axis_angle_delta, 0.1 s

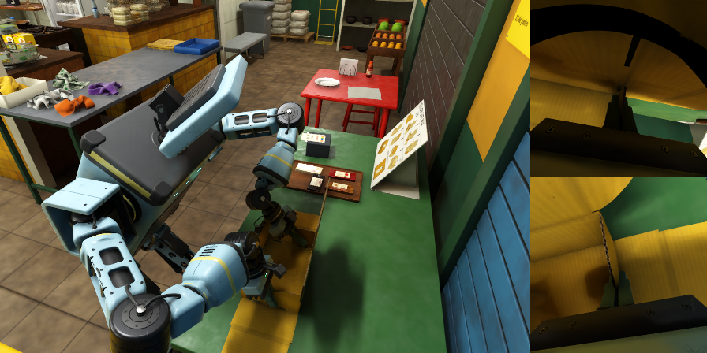R 498 -150 24, 42 1 -91, 3 -100 1, 3. L 525 95 27, 77 0 -64, 0 100 0, 3. Base. Camera 643 -661 810, -26 78 -57, 94 33 1

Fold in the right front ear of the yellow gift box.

right position: -0.1 0.0 -0.4; rotation: -0.55 -0.83 0.10 0.7; gripper: 0.0
left position: 0.0 0.0 0.0; rotation: 0.44 -0.89 -0.10 0.4; gripper: 0.0
base: 0.0 0.0 0.0
